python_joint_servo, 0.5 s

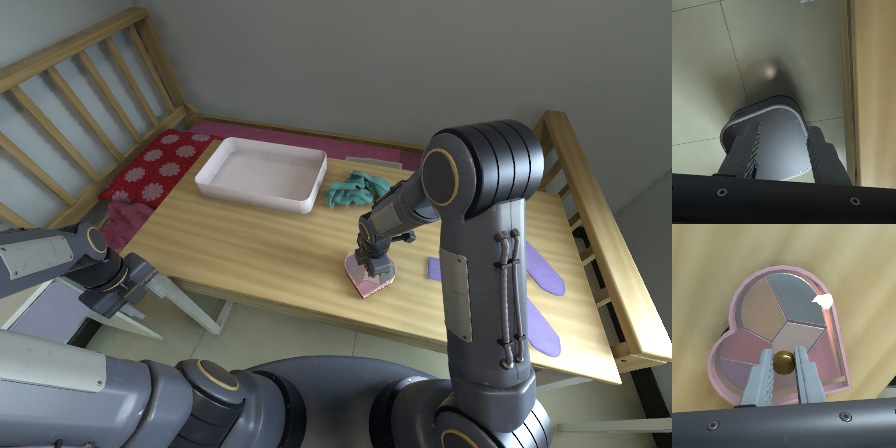R joints -34 50 -21 111 -11 25 -80, 422 -80 49, 6 -1 -100, -94 -33 -5, 18. L joints 57 1 17 123 -22 44 -143, 262 419 161, 0 0 -100, 89 -46 0, 43. Torso joints 542. Base. Camera 47 4 748, 60 2 -80, 3 -100 0
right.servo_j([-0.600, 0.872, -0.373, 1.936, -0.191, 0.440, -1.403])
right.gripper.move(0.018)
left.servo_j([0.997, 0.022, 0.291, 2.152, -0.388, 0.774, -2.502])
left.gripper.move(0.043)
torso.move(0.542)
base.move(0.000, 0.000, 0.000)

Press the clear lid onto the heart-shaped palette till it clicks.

right.servo_j([-0.591, 0.893, -0.369, 1.932, -0.192, 0.421, -1.402])
right.gripper.move(0.009)
